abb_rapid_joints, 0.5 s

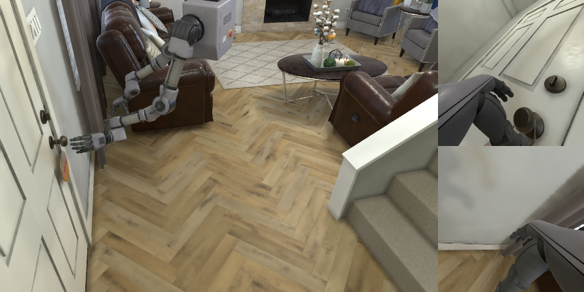R joints 42 -21 14 130 28 -132, 567 65 727, 0 0 -100, 100 0 0, 96, tips 15 -12 123, 26 105 124, 5 106 125, -16 106 122, -40 102 103. L joints 7 16 58 80 70 12, 462 574 888, 82 57 0, 52 -74 -42, 78, tips 15 0 125, 25 -93 125, 5 -93 126, -15 -93 122, -37 -90 109. Torso joints 534. Base. Camera -577 1555 1820, 25 -77 -59, -94 -33 4
T_ROB_R: MoveAbsJ [41.6,-20.8,13.7,130.2,27.6,-131.9], vmax, fine, tool0;
T_ROB_R: g_MoveTo 96.0;
T_ROB_R: Set_thumb [15.0,-12.0,123.1];
T_ROB_R: Set_index [25.9,105.4,124.4];
T_ROB_R: Set_middle [5.0,106.3,125.3];
T_ROB_R: Set_ring [-16.1,106.2,121.7];
T_ROB_R: Set_little [-39.7,102.0,103.2];
T_ROB_L: MoveAbsJ [7.2,15.6,58.4,80.3,70.3,11.7], vmax, fine, tool0;
T_ROB_L: g_MoveTo 78.2;
T_ROB_L: Set_thumb [14.8,0.1,124.5];
T_ROB_L: Set_index [24.7,-93.0,125.4];
T_ROB_L: Set_middle [5.0,-93.2,125.6];
T_ROB_L: Set_ring [-14.9,-93.0,122.0];
T_ROB_L: Set_little [-37.1,-90.1,108.6];
Set_torso [533.6];
Set_base [0.0,0.0,0.0];

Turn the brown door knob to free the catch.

T_ROB_R: MoveAbsJ [41.6,-20.8,13.6,130.2,27.6,-131.8], vmax, fine, tool0;
T_ROB_L: MoveAbsJ [17.2,16.2,43.3,76.7,68.8,17.4], vmax, fine, tool0;
T_ROB_L: g_MoveTo 61.5;
T_ROB_L: Set_thumb [14.9,-7.7,124.5];
T_ROB_L: Set_index [24.2,-82.9,125.4];
T_ROB_L: Set_middle [5.0,-83.6,125.7];
T_ROB_L: Set_ring [-14.6,-85.1,122.0];
T_ROB_L: Set_little [-36.2,-84.1,109.0];
Set_base [0.0,-0.1,0.0];
